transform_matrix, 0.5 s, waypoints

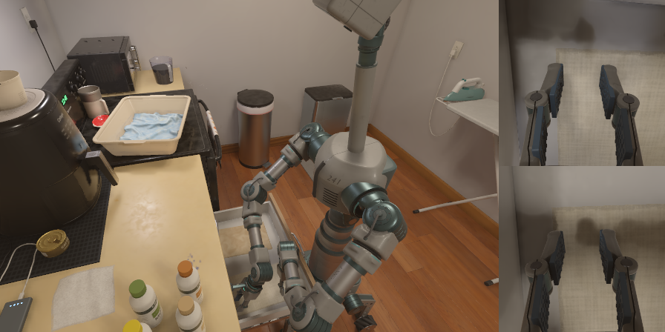R 469 117 47, 41 0 -91, 5 -100 2, 33. L 258 115 48, 0 26 -96, 100 5 1, 34. Base. Camera 568 614 1170, -21 -75 -62, -97 26 1
right matrix: 0.908 0.054 0.415 0.469 0.057 -0.998 0.005 0.117 0.414 0.019 -0.910 0.047; gripper: 0.033
left matrix: -0.051 0.999 -0.004 0.258 0.964 0.050 0.263 0.115 0.263 0.009 -0.965 0.048; gripper: 0.034
base: 0.000 0.000 0.000

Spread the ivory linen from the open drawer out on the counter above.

right matrix: 0.907 0.054 0.417 0.473 0.057 -0.998 0.007 0.121 0.417 0.017 -0.909 0.016
left matrix: -0.057 0.998 -0.003 0.258 0.965 0.056 0.255 0.118 0.255 0.012 -0.967 0.017
